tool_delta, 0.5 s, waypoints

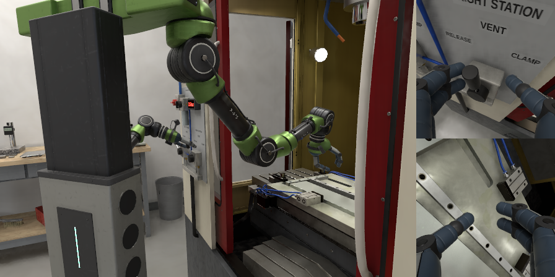R 526 313 1130, 59 79 16, 81 -56 -19, 28, tips 0 -24 145, 12 22 146, -12 22 146. L -101 233 1311, 64 49 59, 66 2 -75, 51, tips 0 35 145, 12 -34 147, -12 -34 147. Camera 422, -1 15 99, 100 3 0

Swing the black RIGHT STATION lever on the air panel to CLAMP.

R500500499500500500501t500500500i500500500m500500500 L480537499514510526501t500500500i500500500m500501499
